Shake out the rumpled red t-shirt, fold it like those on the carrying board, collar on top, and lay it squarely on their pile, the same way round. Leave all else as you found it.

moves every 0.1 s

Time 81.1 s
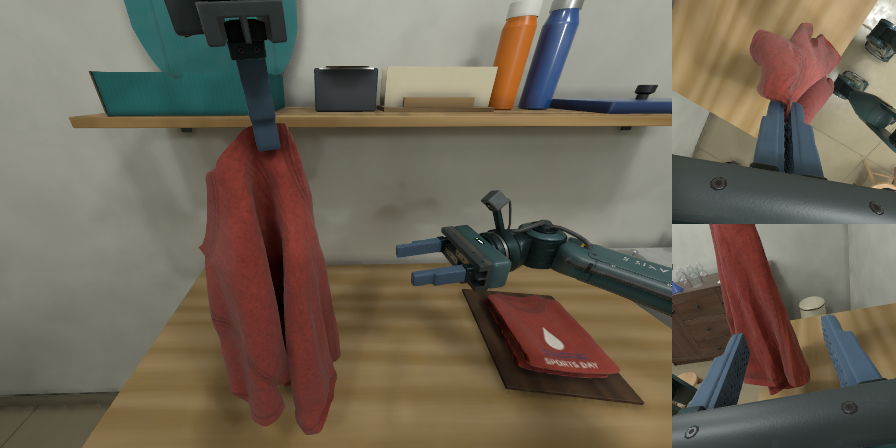C528 R526558332401509488488500599060e622550277 L485510316503598520529518406003e417486281 E500528

hold
hold
hold
hold
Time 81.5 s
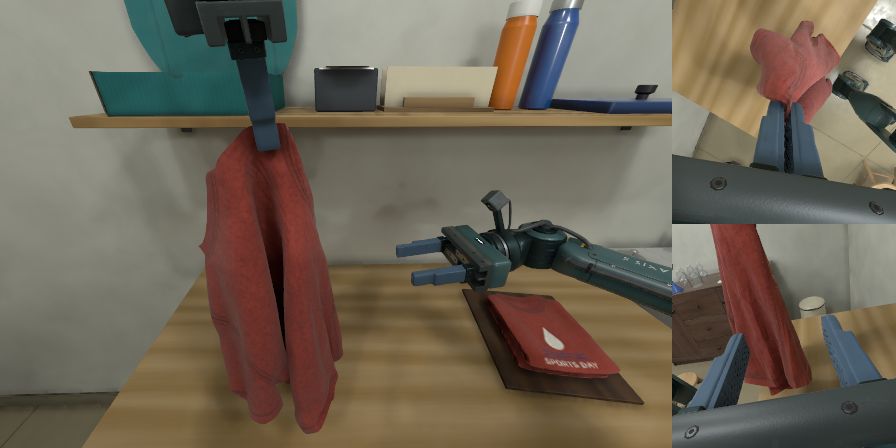C528 R526558332401509488488500599060e622550277 L485510316503598520529518406003e417486281 E500528

hold
hold
hold
hold
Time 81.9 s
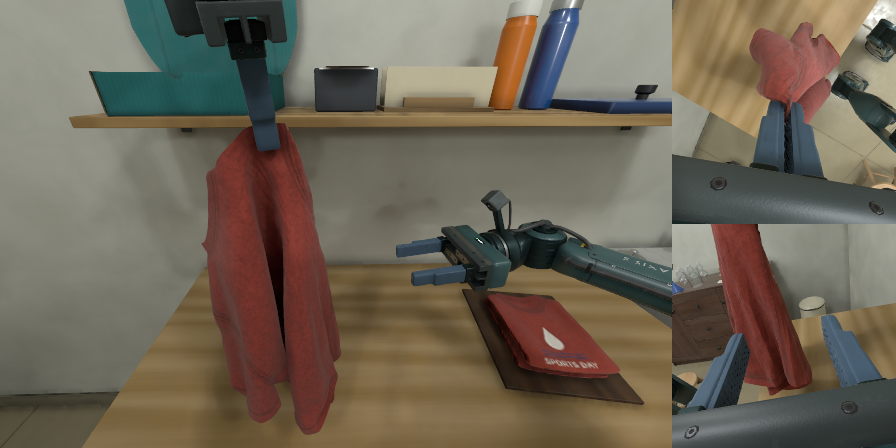C528 R526558332401509488488500599060e622550277 L485510316503598520529518406003e417486281 E500528

hold
hold
hold
hold
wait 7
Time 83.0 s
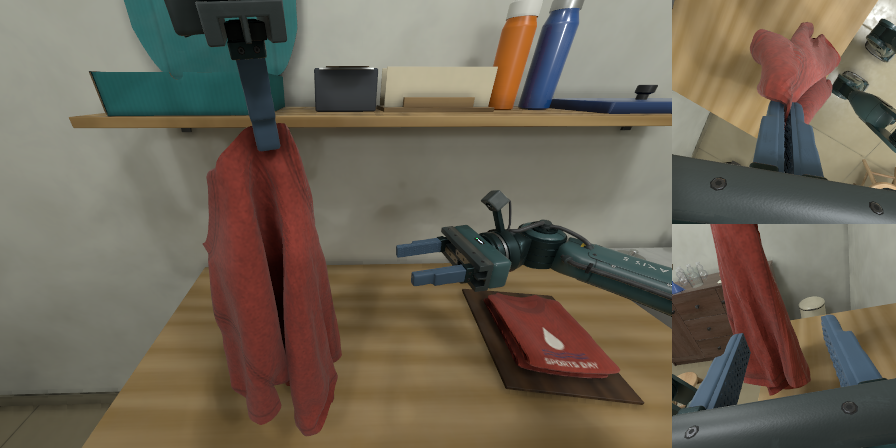C528 R526558332401509488488500599060e622550277 L485510316503598520529518406003e417486281 E500528

hold
hold
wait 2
R500500499500501500500 L498499503505500502500
R500499498500503500500 L496498506510499504500
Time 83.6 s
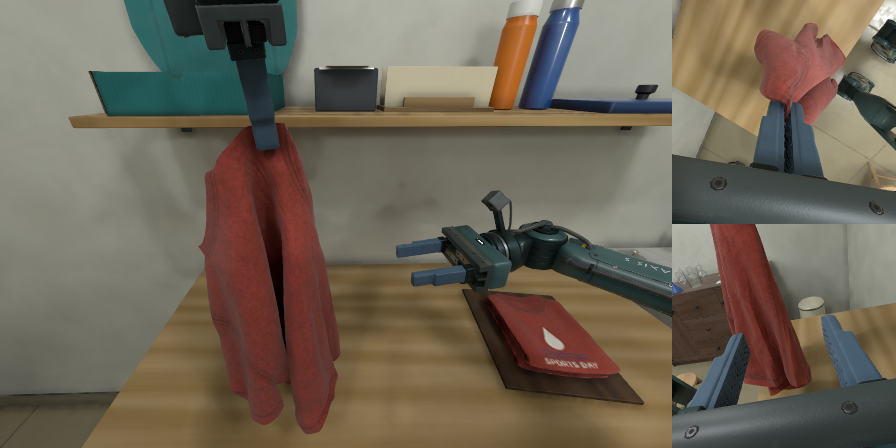C528 R526558332401509489489500599060e622550276 L484510317502597525529524407003e417486281 E500528

R500499496500504500500 L495497508512499505500
R500499495500503500500 L494497509512499505500
R501499495500503500500 L493498510512498505500
R500499493500504500500 L492498511512498505500
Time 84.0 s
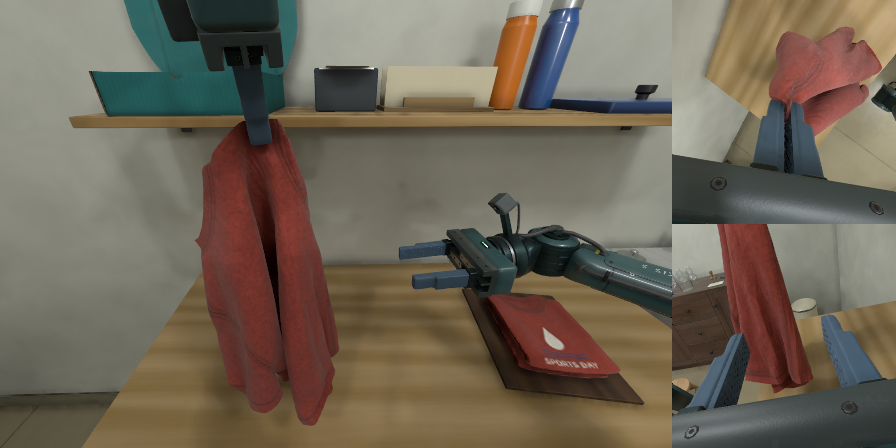C528 R527558330401509495495500600060e625549273 L481509321494591542528542414003e416484278 E500528

R500499492500504500500 L492497512512499505500
R500499493500503500500 L492496512512499505500e497495492
R501499493500503500500 L491496512512498505500
R501498492500504501500 L491496512512498505500
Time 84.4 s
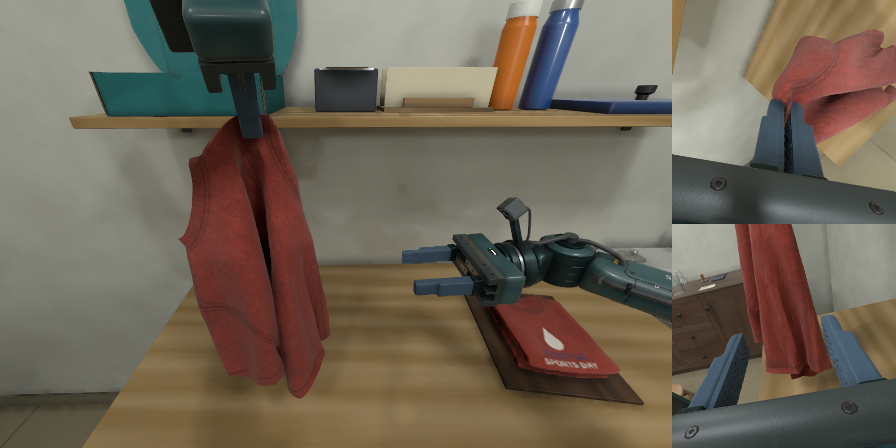C528 R527558327400509499499500600060e627549268 L478508325487583555527556422003e415483275 E500528

R500498492500504501500 L491496512512499505500
R500499492500503500500 L491496513512499505500
R500499492500503500500 L492496513511499505500
R501498492500503500500 L492496511511498505500
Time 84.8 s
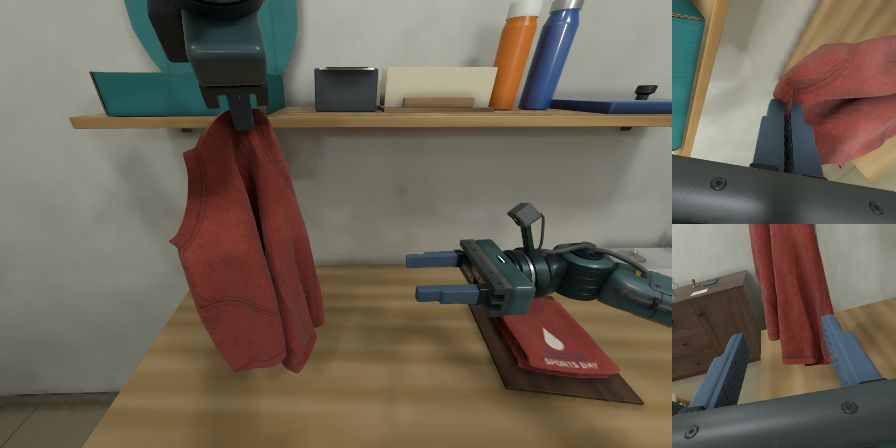C528 R527557323400508505505500600060e629548264 L474506332480569569522572435003e413482274 E500528

R501498493500503500500 L492496510512498505500
R500499493500503500500 L492495510512499505500
R500500494500504500500 L493496510512499505500
R500499495500504500500 L494496509512499505500
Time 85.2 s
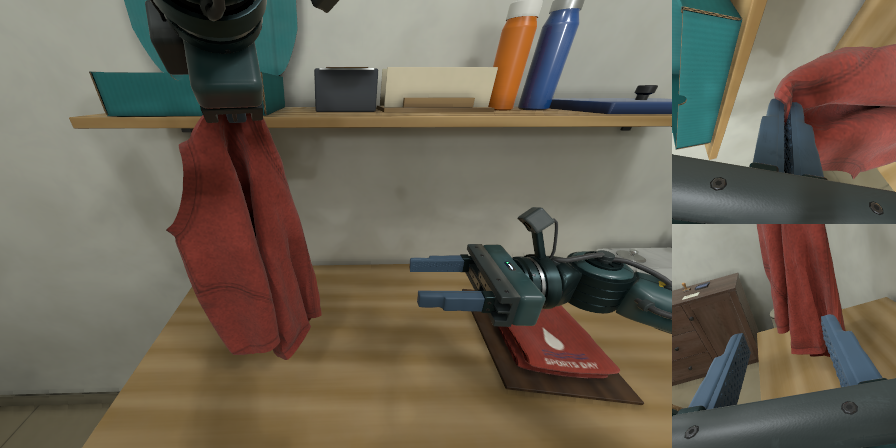C528 R527556321401509511511500599060e631548259 L471505336473554580518584449003e412482272 E500528

R501499496500503500500 L495496507512498505500
R501500497500503500500 L496496505511499504500
R500500498 L498498503507499503500
hold
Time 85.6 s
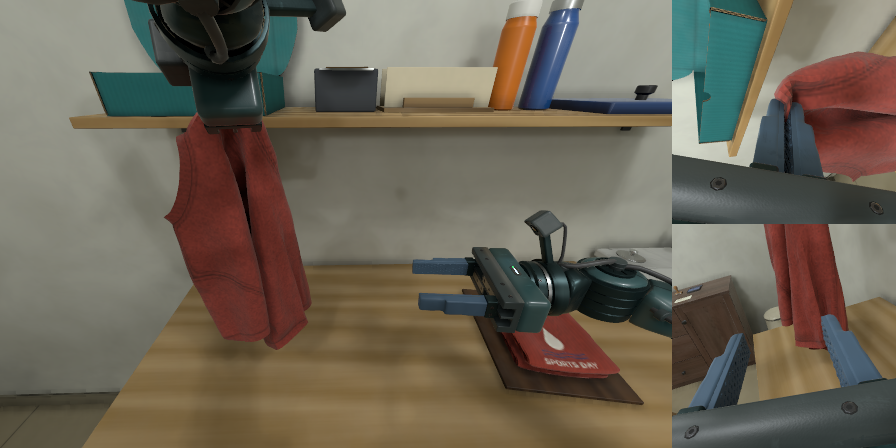C528 R527556319401509514514500599060e632547257 L469503338469542586514591461003e412482272 E500528

hold
hold
hold
hold
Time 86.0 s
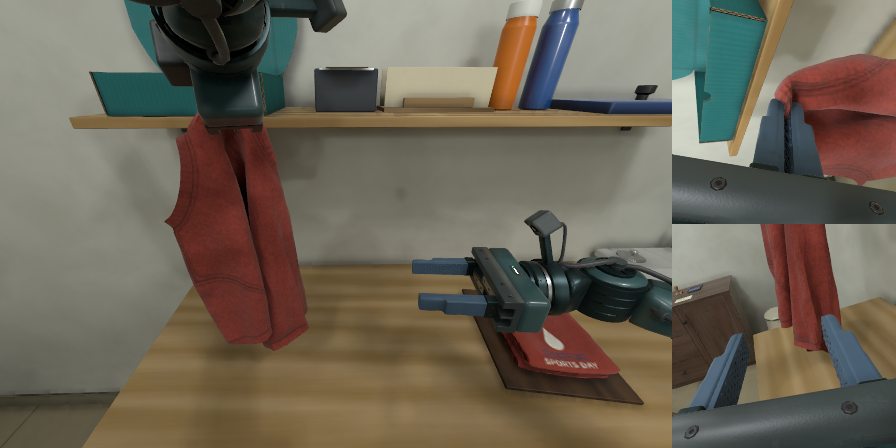C528 R527556319401509514514500599060e632547257 L469503338469542586514591461003e413482272 E500528

hold
hold
hold
hold
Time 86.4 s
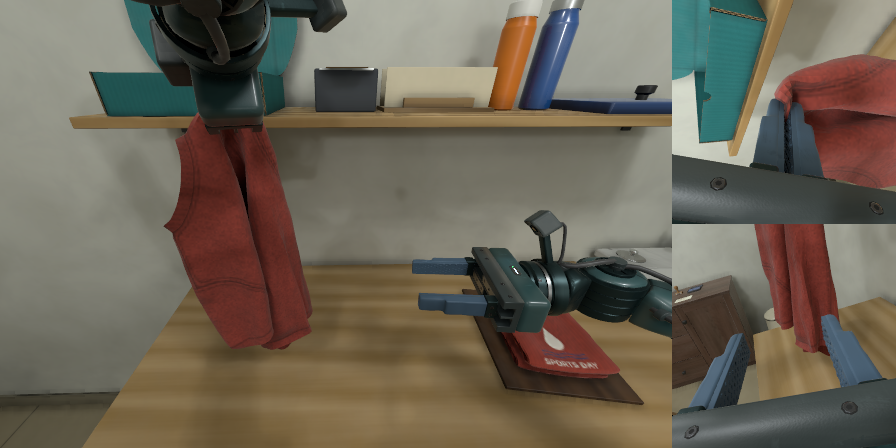C528 R527556320401509514514500599060e632547257 L469503338469542586514591460003e413482272 E500528

hold
hold
hold
hold
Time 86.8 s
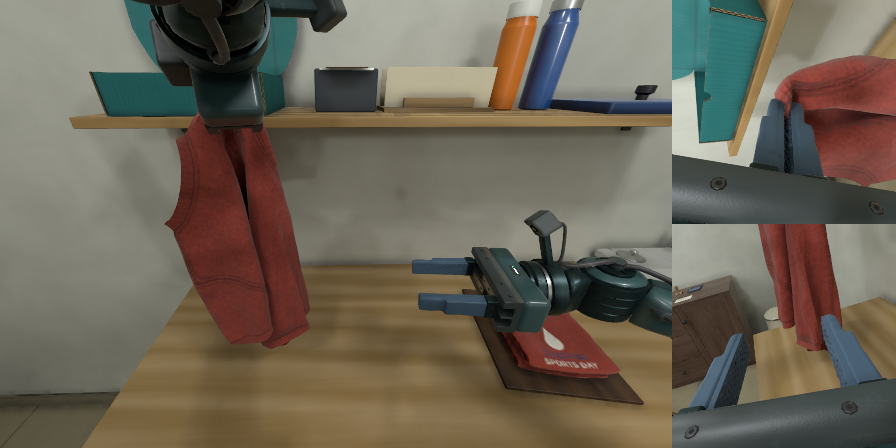C528 R527556319401509514514500599060e632547257 L469503338469542585514591460003e413482272 E500528

hold
hold
hold
hold
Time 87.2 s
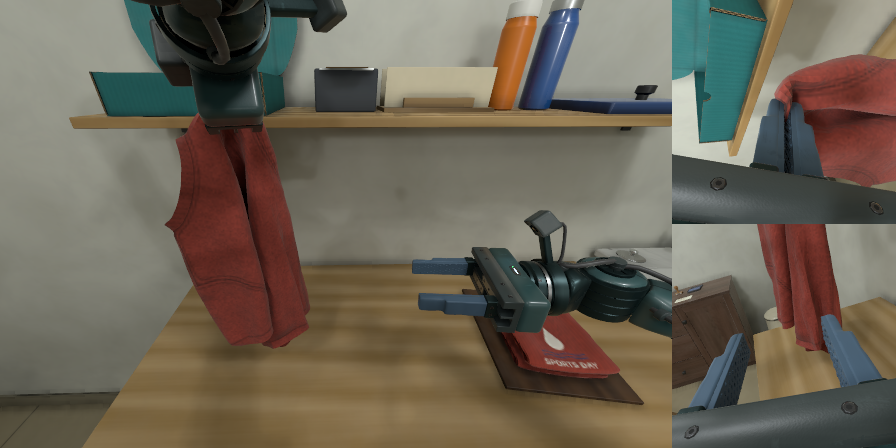C528 R527556319401509514514500599060e632547257 L469503338469542585514591460003e413482272 E500528

hold
hold
hold
hold
hold
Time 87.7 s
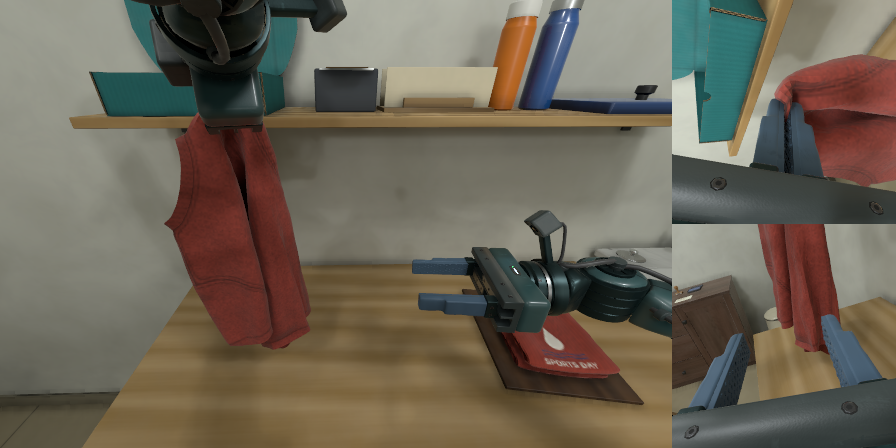C528 R527556319401509514514500599060e632547257 L469503338469542585514591460003e413482272 E500528

hold
hold
hold
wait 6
R500499500 L500499500
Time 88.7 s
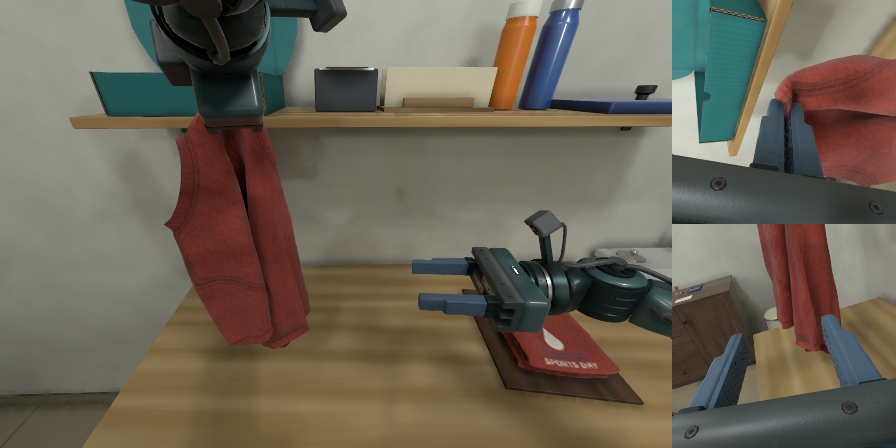C528 R527556319401509514514500599060e632547257 L469503338469542585514591460003e413482272 E500528

R500495500e500493500 L500495500e500493497
R500488500e500486500 L500488500e500486497
R500480500e500480500 L500480500e500481499
R500475500e500478499 L500475500e500479499
